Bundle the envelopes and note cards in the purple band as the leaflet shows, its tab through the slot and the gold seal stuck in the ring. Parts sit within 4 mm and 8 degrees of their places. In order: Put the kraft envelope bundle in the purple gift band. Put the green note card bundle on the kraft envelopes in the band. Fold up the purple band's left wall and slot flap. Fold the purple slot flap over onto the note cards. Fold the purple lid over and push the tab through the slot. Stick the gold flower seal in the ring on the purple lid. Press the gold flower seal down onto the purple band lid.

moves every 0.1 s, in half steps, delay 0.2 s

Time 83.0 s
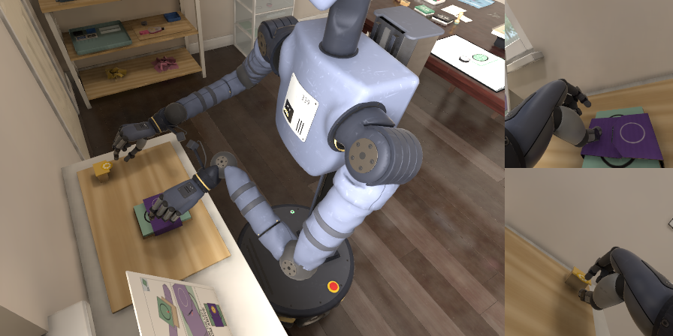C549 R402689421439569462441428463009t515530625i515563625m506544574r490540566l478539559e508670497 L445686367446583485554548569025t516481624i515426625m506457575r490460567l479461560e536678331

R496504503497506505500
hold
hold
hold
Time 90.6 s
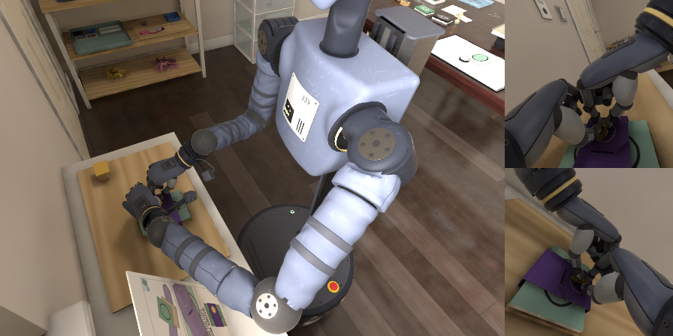C549 R439691384472595487414469459000t515541623i516556625m506545563r490541556l478542551e511683465 L432689382485583554570548447022t515478624i515426625m506457575r490460567l479461560e517646295

Rt501489501i499506500m500499507r500499507l501498506 Lt498507501
Rt500489502i499505501m500501505l500499503 Lt499508501
Rt501490502i500502501m500500503r500500504l500500503 Lt498508501
Rt500490502i500497500m500500502r500500502l500500502 Lt498509501
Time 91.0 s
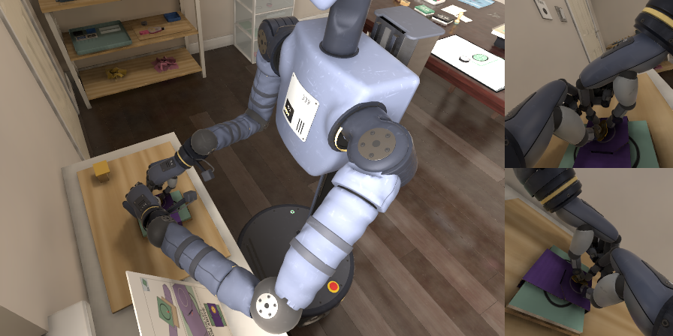C549 R438691384472595487414469459003t515536623i515564625m507544569r490540563l478539557e511683465 L432689382485583554570548447022t515478624i515426625m506457575r490460567l479461560e517646295

Rt500490502m500500502r500500502
R503502504t500490502m500500502 Lt498510501
R504502509t500490502m500500502l501500501
R504500518501500498500i500499500m499500502 Lt498510501
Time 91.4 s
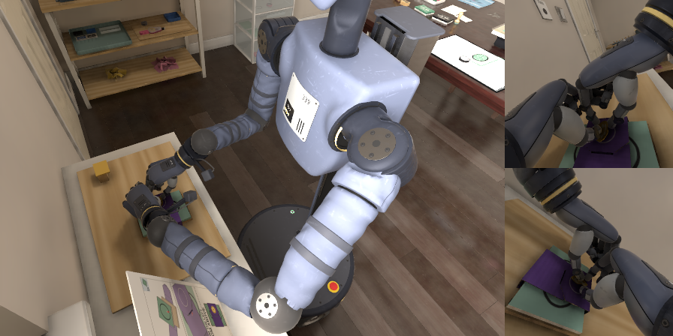C549 R439691384471595487414469459005t515533624i515561625m507544572r490540565l478539559e511683465 L432689382484583554570548447023t515479624i515426625m506457575r490460567l479461560e517646295

R504496525502500497500t499493502 Lt498510501
R502490533504498493500m500500501 Lt498511501
R498484540504496489500t498498501
R496480537504496489500t499505499e471488527
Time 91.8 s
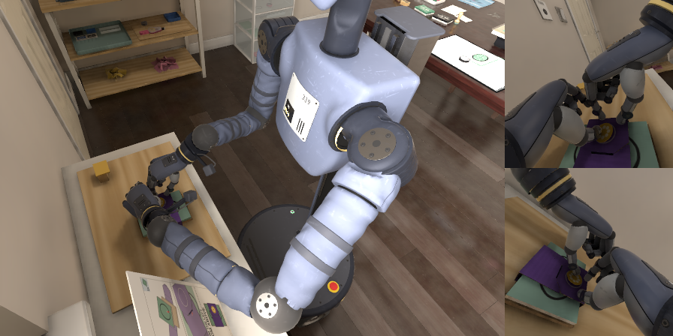C549 R440689389474596488414472458011t516526626i515561625m506544574r490540566l479539559e511682469 L432689382484583554570548447023t515479624i515426625m506457575r490460567l479461560e517646295

R497482530505496491500t500507499 Lt498512500
R496488519t500506499
R498494508502500497500
R499498502
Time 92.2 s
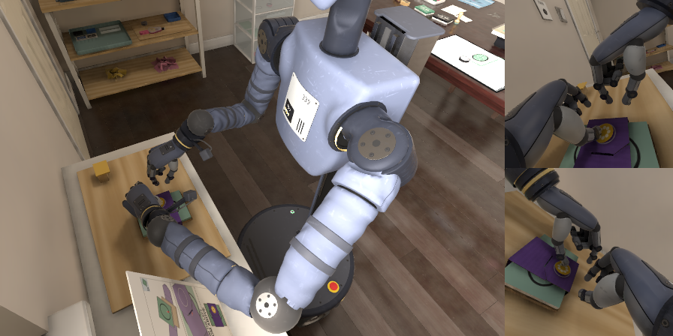C549 R439686396480598490413478455006t515531625i515560625m506544574r490540566l479539559e506680474 L432689383484583554570548447024t515480624i515426625m506457575r490460567l479461560e517646295

hold
Lt499512500
hold
Lt499513501
L503506499t498513501
L503502499
L504498505
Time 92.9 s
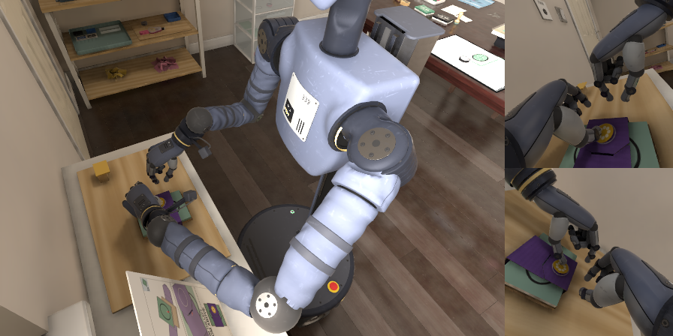C549 R439686396481598490413479456005t515533625i515560625m506544574r490540566l479539559e506680474 L432689383484583554570548447024t515481624i515426625m506457575r490460567l479461560e517646295

L506496510
L507500513
L508506514t501505500
L508514511t502502500
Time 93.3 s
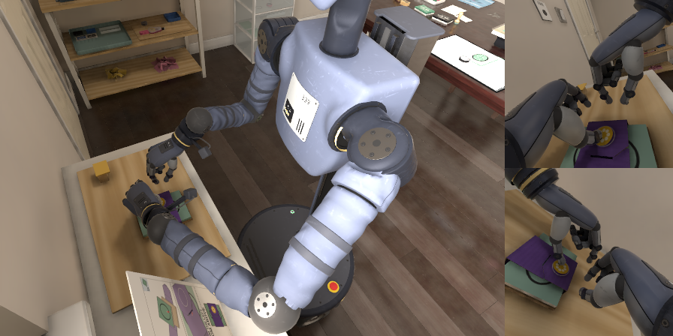C549 R439686396481598491413479456005t515533625i515560625m506544574r490540566l479539559e506680474 L433687384484583554570548447032t513488625i515426625m506457575r490460567l479461560e516644295

L505518507t503501500
L503518506t503500501
L502518508t503500501
Lt503500501
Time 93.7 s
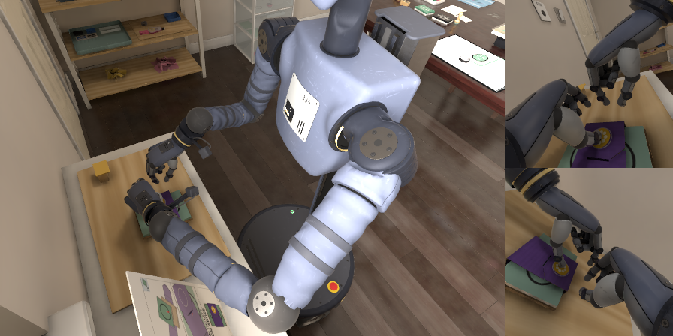C549 R440686396481598491413479455005t515533625i515560625m506544574r490540566l479539559e506680474 L433688384484583554570548447030t513486624i515426625m506457575r490460567l479461560e516644295

hold
L503514506
hold
L503512506
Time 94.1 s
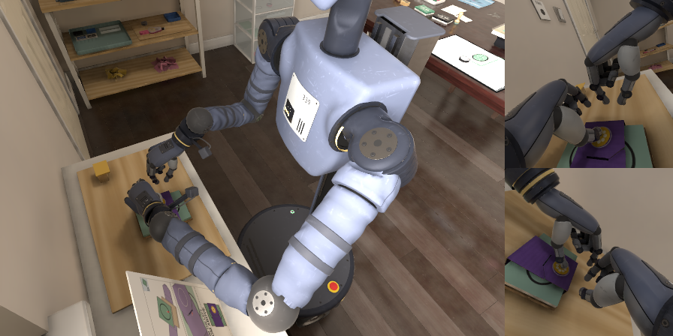C549 R439686396481598491413479455005t515533625i515560625m506544574r490540566l479539559e506680474 L433688385484583553570547447025t515481625i515426625m506457575r490460567l479461560e516644295

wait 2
L503508506
L503504506
L508498507t501506500
L514496508
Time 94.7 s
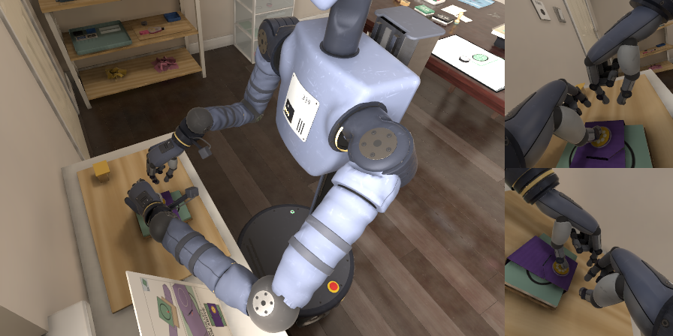C549 R439686396481598491413479456005t515533625i515560625m506544574r490540566l479539559e506680474 L433688385485583554570547447024t515480625i515426625m506457575r490460567l479461560e515644295

L512498507
L509500505
L505506503t500501500
L502510501t499500500
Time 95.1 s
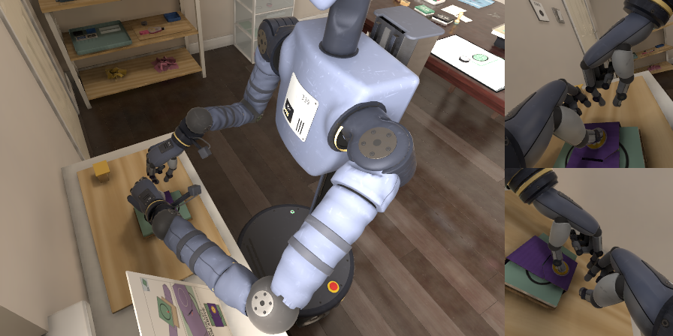C549 R439686396481598491413479456005t515533625i515560625m506544574r490540566l479539559e506680474 L435688386485583554570548447028t516485625i515426625m506457575r490460567l479461560e515643294

L502512501t499499500
L502512501
L499512502t498500500
hold
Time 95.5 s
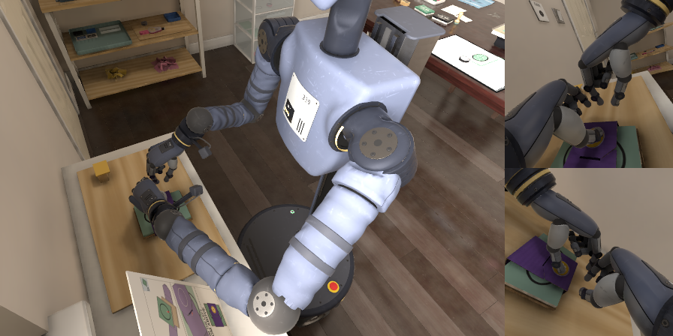C549 R440686396481598491413479456005t515533625i515560625m506544574r490540566l479539559e506680474 L436688386485583554570548447026t517482624i515426625m506457575r490460567l479461560e516644294

hold
Lt497502501
Lt496503501
hold
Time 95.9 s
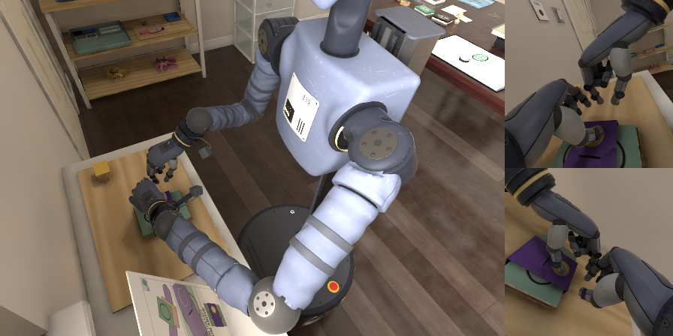C549 R439686396481598491413479456005t515533625i515560625m506544574r490540566l479539559e506680474 L436689386485583554570547447024t517480624i515426625m506457575r490460567l479461560e516644295

Lt495504500
hold
R497500501t500497500i499504500 Lt495505500
R495498504501500498500t500488500i499512500 L499504502
R493492512t500480500i499520500 L499496502t494510500i500495500
R487484523503500495500t501475500i500525500 L501480498t494520500i499487500
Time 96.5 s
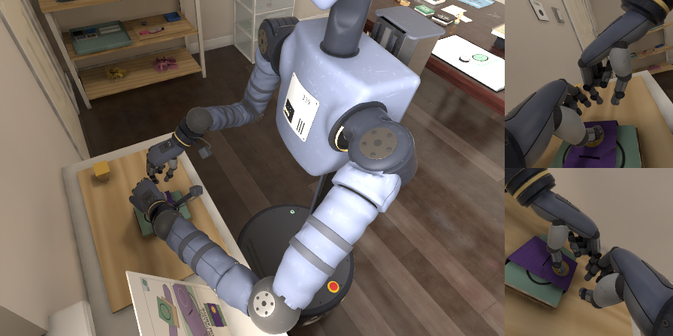C549 R439685397482598491413480455011t515528625i515565625m507544574r490540566l479539559e505680474 L436689386485583554570547447024t516480624i515426625m506457575r490460567l479461560e516644295

R482474533505500491500t500474500i500526500 L504464493t496531498i500480500
R478468540506500490500t501476498i501522499 L508448486t501528497i500480500e498454471
R477468542506500490500t500483498i501515498 L514438478t504514498i501483499e503446465
R481472535505500491500 L523438471t504503500i500490498e512446461
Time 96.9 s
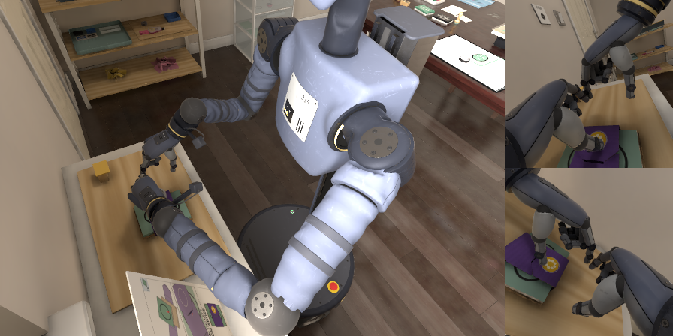C549 R436680403487599494412486455060t515496625i515599626m506544574r490540566l479539559e499678476 L437682385485583554570548447064t511510623i515404626m506457575r490460567l479461560e515637291

R485480526503500495500 L528444470t502498501e522452460
R492488514502500497500 L528460474t501498501e524470470
R497494505 L520476484e520486481
L509490491e509494491
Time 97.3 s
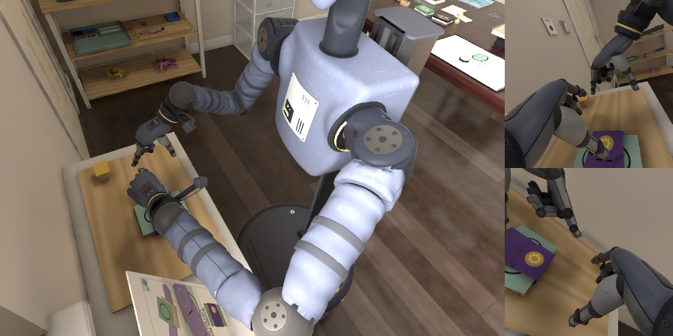C549 R433676409492600496411491455072t515488623i516605624m506544574r490540566l479539559e494675478 L442670379484583554570548447071t515513623i515397625m506457575r490460567l479461560e519627283

Le501498498
hold
R500500500
hold
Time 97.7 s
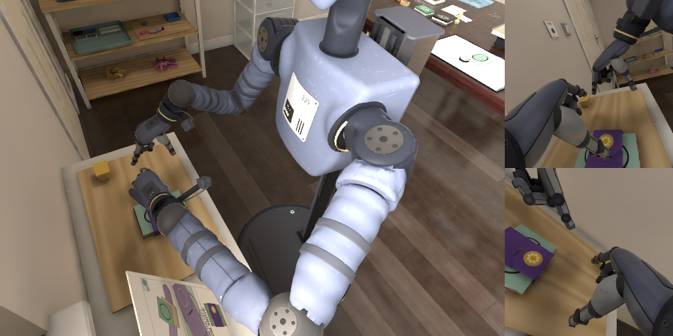C549 R432676409492600496411491455072t515488623i516605624m506544574r490540566l479539559e494675478 L443669377485583554570548447070t515512623i515397625m506457575r490460567l479461560e520626281

L502500501
hold
hold
hold
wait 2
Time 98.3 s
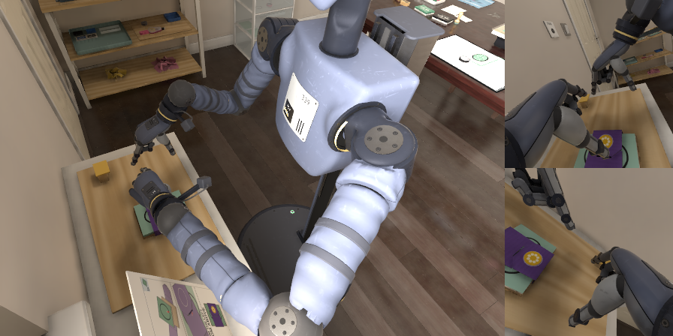C549 R432676410492600496411491455072t515488623i516605624m506544574r490540566l479539559e494675478 L443669378485583554570548447070t515512623i515397625m506457575r490460567l479461560e520626281

hold
hold
hold
hold
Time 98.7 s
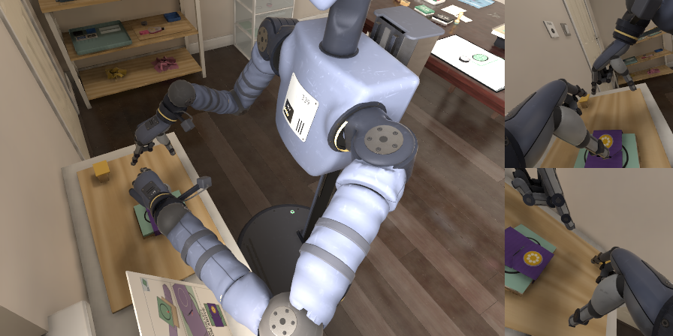C549 R432676410492600496411491455072t515488623i516605624m506544574r490540566l479539559e494675478 L443669378485583554570548447070t515512623i515397625m506457575r490460567l479461560e520626281

hold
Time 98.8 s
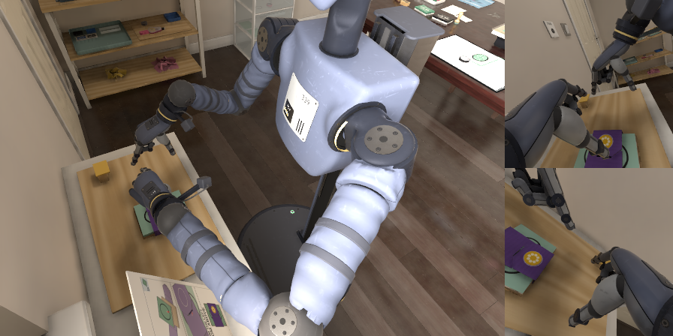C549 R432676410492600496411491455072t515488623i516605624m506544574r490540566l479539559e494675478 L443669378485583554570548447070t515512623i515397625m506457575r490460567l479461560e520626281

hold
hold
hold
hold
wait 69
done
